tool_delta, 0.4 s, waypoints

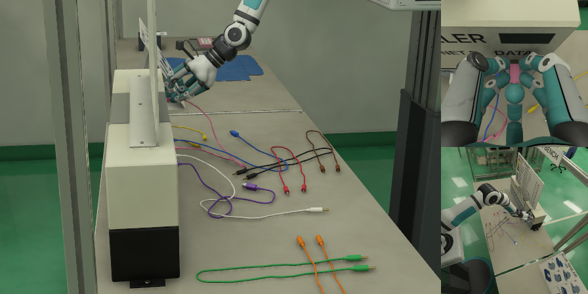R -133 539 1858, -73 68 -9, 47 59 65, 24, tips 0 -25 147, 23 -8 147, 10 9 146, 13 -17 93, -11 -6 145. Base. Camera 716, 0 35 94, 100 0 0

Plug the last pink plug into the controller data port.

R503496503507505500485i500500500m489489491r500500500l513507492 B500500500
